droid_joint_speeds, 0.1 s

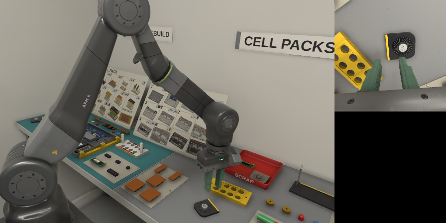R joints 28 39 89 0 51 -93, 462 -282 82, 1 0 -100, -90 43 -1, 28. Torso joints 445. Base. Camera -111 -556 553, 72 59 -35, 64 -77 3

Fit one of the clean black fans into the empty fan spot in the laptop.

[0.03, 0.11, 0.24, 0.00, -0.36, -0.03, 0.75, 0.001, 0.000, 0.000, 0.00]
